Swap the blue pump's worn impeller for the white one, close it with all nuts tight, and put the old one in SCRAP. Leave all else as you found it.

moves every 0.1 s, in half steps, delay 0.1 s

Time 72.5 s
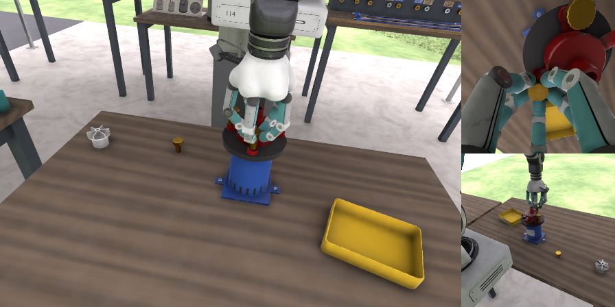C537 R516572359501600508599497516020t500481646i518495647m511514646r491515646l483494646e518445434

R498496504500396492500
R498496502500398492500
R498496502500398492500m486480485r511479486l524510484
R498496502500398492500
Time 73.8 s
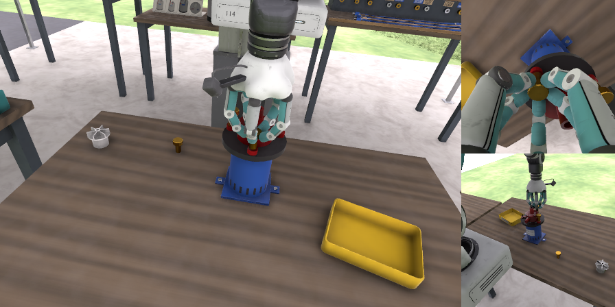C537 R516571359501600508528492596022t500481647i518495647m512515647r490516647l482494647e518445434

R498474502498518502500i500500499m500501499r500501499
R498474502498546504500t500500499i500500499m500501499r500500499l500500499
R498488504500578506500t500499500i502499500m501502500r498501500l499500500
R498498502500598508500t500496500i505498500m502503500r497503500l496499500
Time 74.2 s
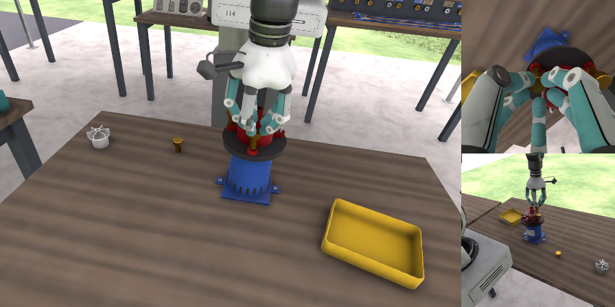C537 R516567360501600507559494580024t500480646i519494647m512516646r489517646l481494646e518443436

R498500502502604508500m502503500
R500498502502604508500r498502500l497499500
R498498502500604508500m501502501
R498498502500604508500m500501501
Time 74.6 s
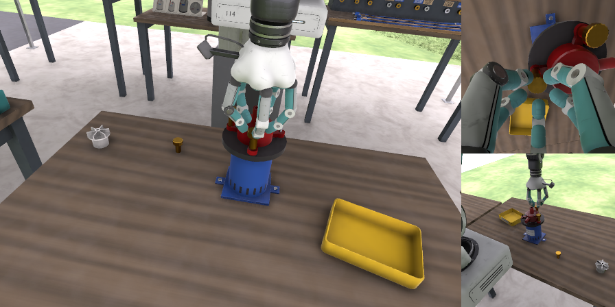C537 R516568359501600508597497524031t500477646i523493647m514518646r487519646l478493646e518444436

R498498504500606508500
R498498502500606508500
R498498502500604506500
R498498502500604506500
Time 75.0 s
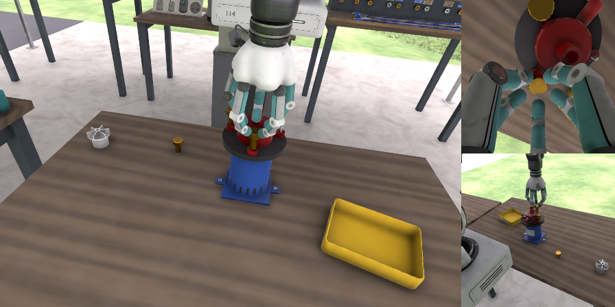C537 R516568359501600507580504440031t500476646i523493647m514519647r486519646l478493646e518443436

R498498502502606508500
R498498502502606508500
R500498502500604508500
R498498504500604508500
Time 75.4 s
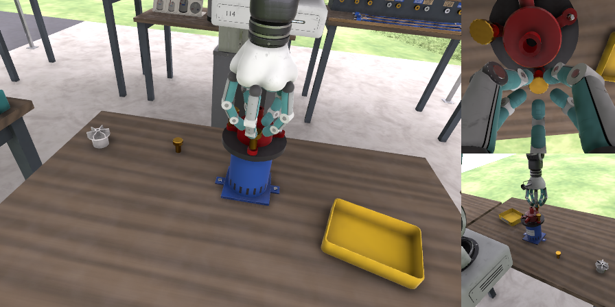C537 R516568359501600508513507401031t500476646i523493647m514519647r486519646l478493646e518444436

R498498504500604508500
R498498502500604506500
R498498502500606506500
R498498502502606508500
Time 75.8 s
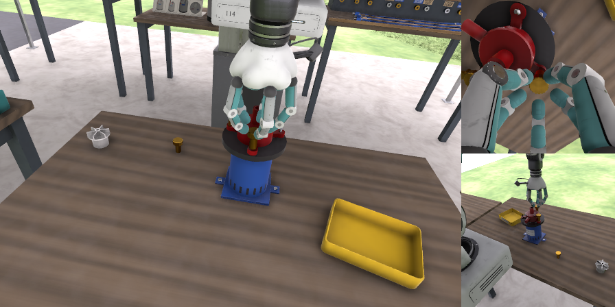C537 R516568360502600507438507422031t500476646i523493647m514519647r486519646l478493646e518443436

R498498502502604508500
R498498502500604508500
R498498504500604508500
R498496504500604508500
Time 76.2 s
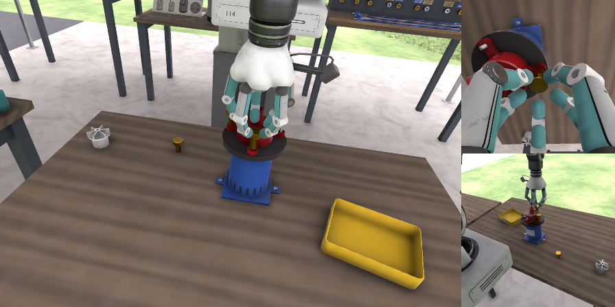C537 R516568359501600507402503479031t500476646i523493647m514519647r486519646l478493646e518444436

R500496502500606508500
R500498502500606508500
R498500502500604508500
R498498502500604508500
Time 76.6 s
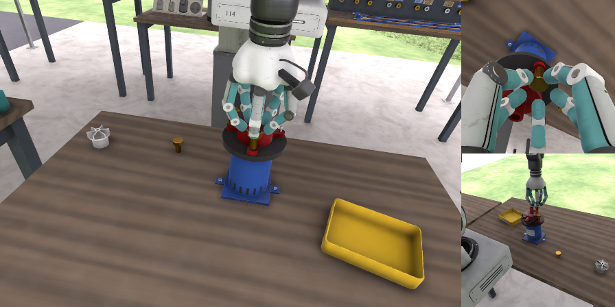C537 R516568360501600507422496563031t500476646i523493647m514519647r486519646l478493646e518443436

R498498502500604508500
R498500502500600506500
R498508502500572504500
R498516502500540504500
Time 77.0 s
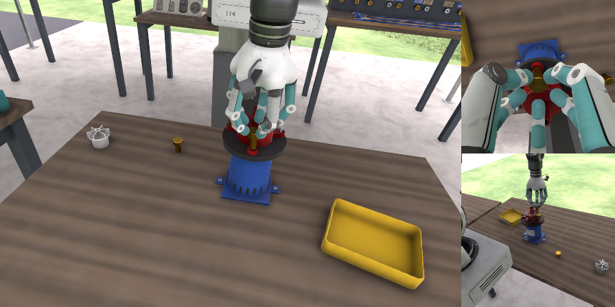C537 R516568359501600507476494597031t500476646i523493647m514519647r486519646l478493646e518443436

R498516502500518502500
R500510504
R498504504
hold
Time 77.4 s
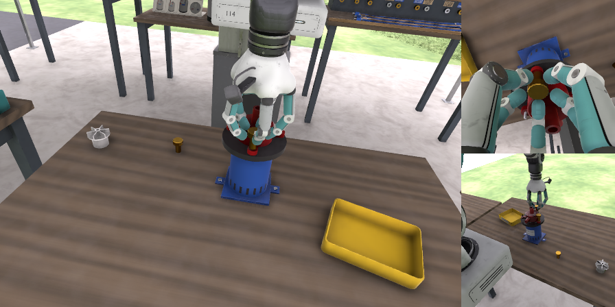C537 R516571360501600507488493599031t500476646i523493647m514519647r486519646l478493646e518445435

hold
hold
R500498502500498500500t500502501i497501500m497497500r501498501l503501501
Rt500504501i495501500m497496500r502496501l504501501
R498498502500496500500t500504500m497495500r503496500l505501500
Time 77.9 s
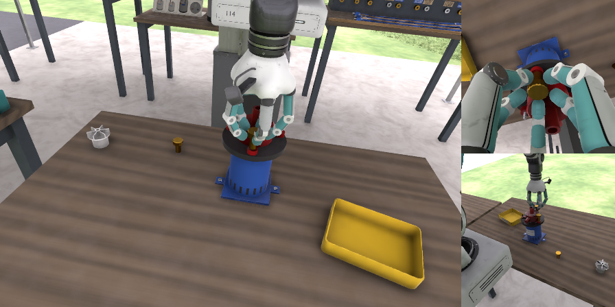C537 R516571360501600507487493599029t500477647i522493647m513518647r487519647l478493647e518445435

R498498502500494498500t500506500i495502500m497495500r504495500l506502500
R498498502500488498500t500501499i495502499m499499499r504495499l504501499
R498498502500474498500t500504498i494502497m496494496r504495497l506502497
R498498504500444496500t500511493i485504491m490485490r510487490l516506490
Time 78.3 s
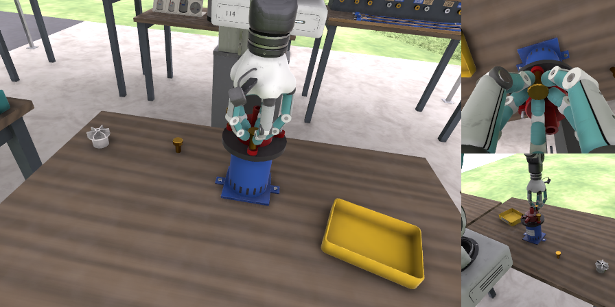C537 R516571359501600507476493597023t500480647i519494647m511516647r488515648l482494648e518445435

R498498502498414494500t500518489i476507484m485478483r515480483l524509483
R498498502498402492500t500520489i474508483m484477482r516479482l526510482
R498496502500398492500t500519489i475507483
R498496502500398492500r517480483
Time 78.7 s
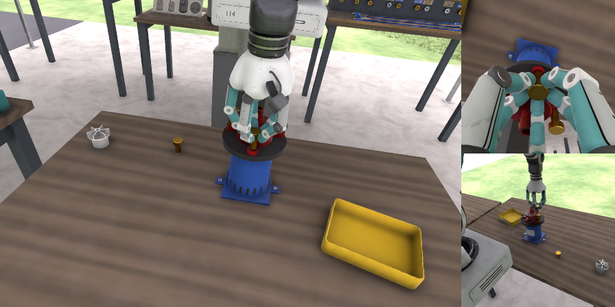C537 R516572360501600507419496559020t500481646i518495646m510515646r489514646l483494647e518445435

R498496502498398492500m485478483
R498496502498398492500i475506484
R498496502500398492500
R498496502500398490500
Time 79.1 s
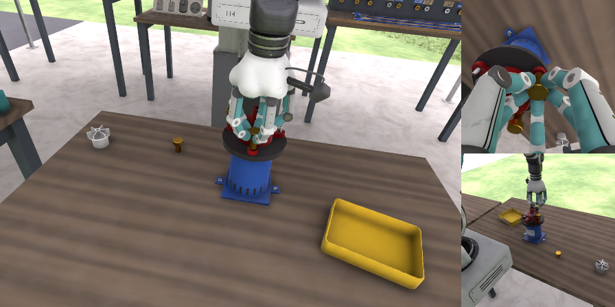C537 R516572359500600507401501486020t500481646i517495646m510514646r489514646l483494647e518445435

R498496502500398490500
R500496504500398492500
R500496504500398492500i475506484m486479485r518482484l525511482
R500496504502398492500
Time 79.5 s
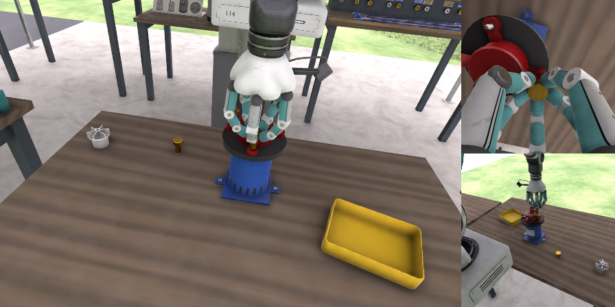C537 R516572359501600507439506421020t500481646i518495646m510514646r489513646l483493647e518445435

R498496504502398492500
R498496504500398492500
R498496504500398490500i474506483m485480485
R500496504502398492500
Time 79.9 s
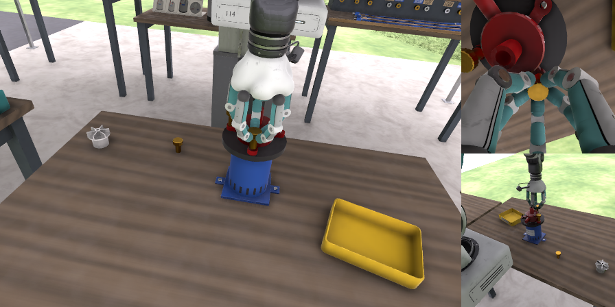C537 R516572359501600506511506401020t500481646i518494646m511514646r490514645l483494646e518445435

R500496504502396492500
R498496504502394492500
R498496504502396492500i474506482r516482485
R498496504500398492500
